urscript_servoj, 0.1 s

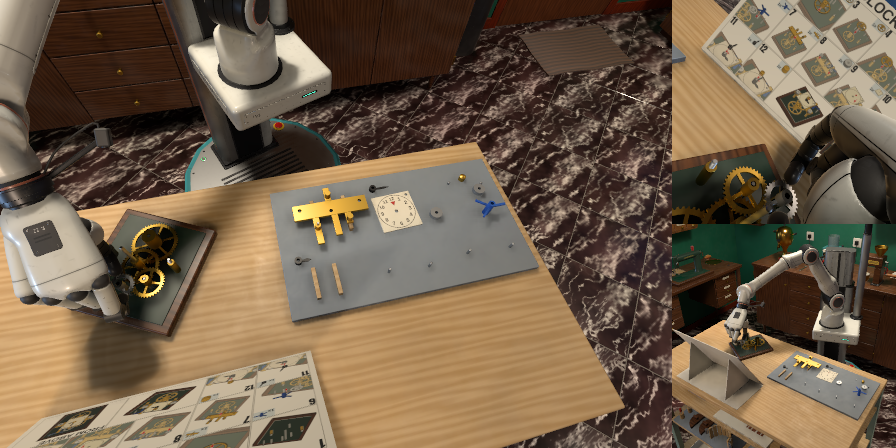R joints 56 25 95 33 49 -92, 515 -464 57, 4 0 -100, 99 -13 4, 20, tips 24 38 155, 24 94 157, 9 64 89, -14 61 80, -32 60 72. Torso joints 391. Base. Camera 870 -300 661, -38 30 -87, 55 83 5
servoj([0.9838, 0.4396, 1.6537, 0.5729, 0.8518, -1.6012])
rq_move(218)
set_thumb([0.024, 0.038, 0.155])
set_index([0.024, 0.094, 0.157])
set_middle([0.009, 0.064, 0.089])
set_ring([-0.014, 0.061, 0.080])
set_little([-0.032, 0.060, 0.072])
set_torso([0.391])
set_base([0.000, 0.000, 0.0000])

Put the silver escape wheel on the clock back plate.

servoj([0.9832, 0.4466, 1.6595, 0.5872, 0.8401, -1.6120])
rq_move(247)
set_thumb([0.024, 0.044, 0.153])
set_index([0.025, 0.087, 0.154])
set_ring([-0.014, 0.060, 0.080])
set_little([-0.031, 0.060, 0.072])
